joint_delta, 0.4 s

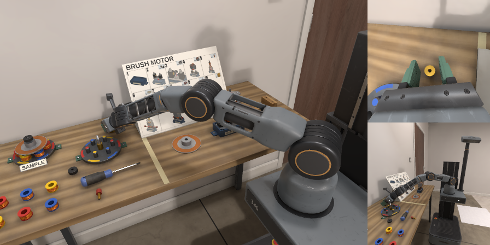R joints 50 70 49 -63 17 -107, 514 -614 32, 30 -76 -58, -93 -36 0, 43. Torso joints 433. Base. Camera 524 360 634, -27 -79 -56, -93 36 -6

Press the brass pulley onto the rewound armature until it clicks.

R500511488501500499460 B500500500
